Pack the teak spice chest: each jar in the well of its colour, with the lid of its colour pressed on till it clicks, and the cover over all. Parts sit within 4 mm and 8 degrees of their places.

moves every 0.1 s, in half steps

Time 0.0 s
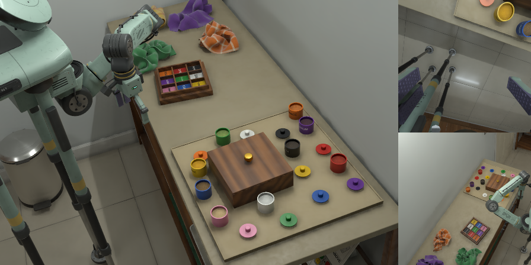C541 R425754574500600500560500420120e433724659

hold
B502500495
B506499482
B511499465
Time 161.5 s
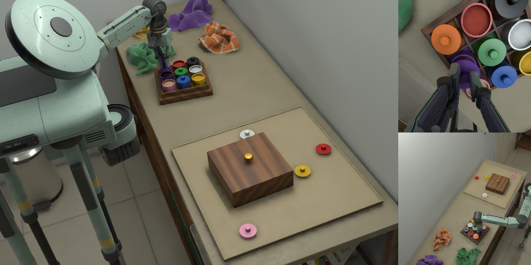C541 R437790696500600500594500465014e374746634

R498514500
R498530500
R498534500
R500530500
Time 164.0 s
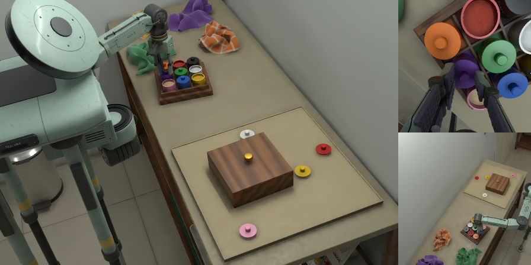C541 R437798696500600500594500465031e372750634

hold
hold
hold
R500482498500500500503
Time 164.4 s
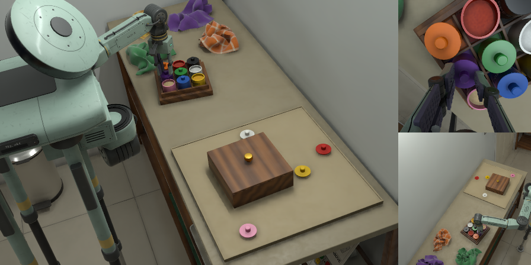C541 R437798696500600500594500465031e372750634

R507462493
R530448476
R553446456
R572462438e524470502
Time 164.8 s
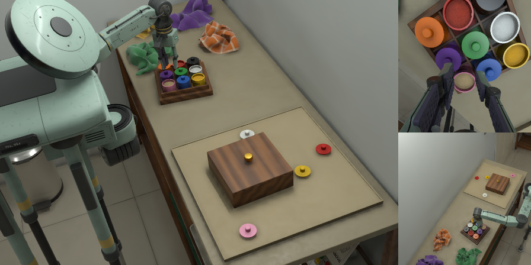C541 R443788690500600500594500465034e375746635

R579484433e526478504
R584498430e533492511
R586502426e535494511
R584506428e541492512
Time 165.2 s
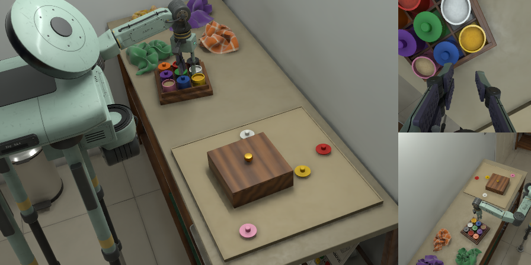C541 R463787673499600500594501465034e381742636

R586506426e548492514
R586508428e555492513
R584508430
R586506428
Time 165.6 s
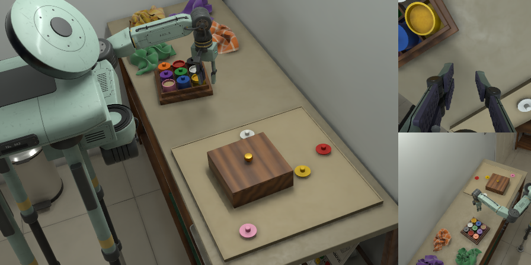C541 R482788657499600500594501465034e393740639

R586504428e567494509
R584506430e570490505
R586506428e577492502
R584506428e579496500
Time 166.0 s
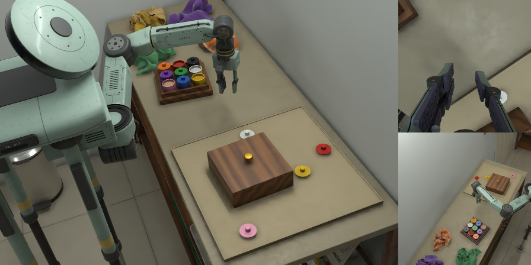C541 R501790642499600500594501465034e409739640

R586506426e583500497
R584506430e582498491
R584506430e585498485
R586506428e588496479
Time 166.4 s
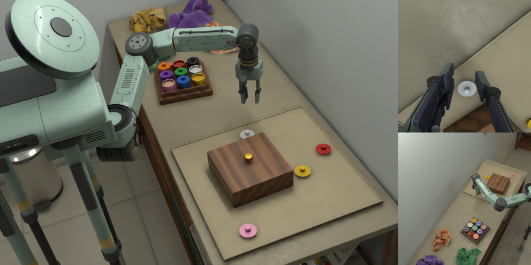C541 R520791626499600500594501465034e429738638

R584506428
R584506428
R586506430
R584506430e585504459
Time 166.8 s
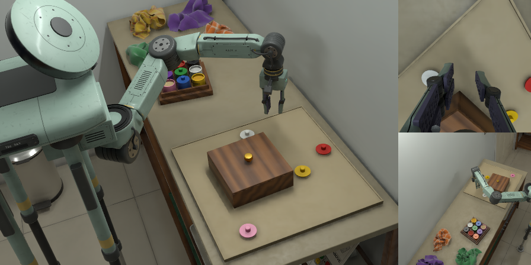C541 R539792610499600500594501465034e449739631

R584506428e587502451
R584506428e586506445
R586508428e585512438
R586510430e583516432
